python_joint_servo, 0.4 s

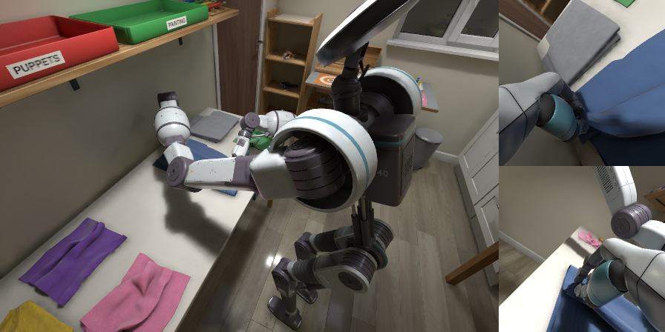R joints 54 38 -51 113 96 -68 -60, 475 30 856, -11 33 -94, -32 88 35, 0, tips 24 53 150, 33 71 154, 6 69 153. L joints 79 14 -43 64 46 -81 -47, 897 82 866, 12 39 -91, -32 89 33, 0, tips 22 -50 152, 27 -72 154, 6 -70 154. Torso joints 480. Base. Camera -85 609 1649, 47 -56 -68, -74 -67 4
right.servo_j([0.946, 0.657, -0.884, 1.981, 1.670, -1.189, -1.042])
right.gripper.move(0.000)
right.move_thumb(0.024, 0.053, 0.150)
right.move_index(0.033, 0.071, 0.154)
right.move_middle(0.006, 0.069, 0.153)
left.servo_j([1.373, 0.241, -0.753, 1.113, 0.797, -1.418, -0.818])
left.gripper.move(0.000)
left.move_thumb(0.022, -0.050, 0.152)
left.move_index(0.027, -0.072, 0.154)
left.move_middle(0.006, -0.070, 0.154)
torso.move(0.480)
base.move(0.000, 0.000, 0.000)

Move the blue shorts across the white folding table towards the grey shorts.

right.servo_j([0.935, 0.664, -0.882, 1.963, 1.679, -1.191, -1.073])
right.move_thumb(0.026, 0.080, 0.137)
right.move_index(0.029, 0.050, 0.145)
right.move_middle(0.006, 0.060, 0.149)
left.servo_j([1.368, 0.217, -0.762, 1.075, 0.782, -1.382, -0.824])
left.move_thumb(0.026, -0.081, 0.136)
left.move_index(0.029, -0.048, 0.144)
left.move_middle(0.006, -0.059, 0.149)
